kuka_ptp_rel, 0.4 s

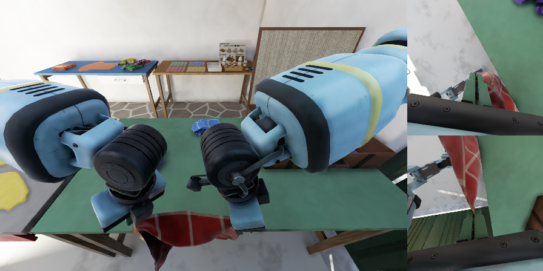R joints 144 15 -111 129 -61 81 9, 279 -104 1037, -7 -34 -94, 100 0 -8, 2. L joints 135 30 -105 137 112 -91 -33, 277 163 1035, -7 33 -94, 71 -65 -28, 3. Torso joints 455. Base. Head 0 41. Camera 168 0 1378, 75 0 -66, 0 -100 0

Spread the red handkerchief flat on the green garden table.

R: PTP_REL {A1 -6.31, A2 -0.57, A3 -4.80, A4 -2.62, A5 -6.00, A6 -3.33, A7 -0.83}
R: GRIP(0.0)
L: PTP_REL {A1 -5.68, A2 -1.54, A3 -5.26, A4 -2.62, A5 -7.92, A6 2.11, A7 -0.71}
L: GRIP(5.7)
SET_torso({t1 -1.5})
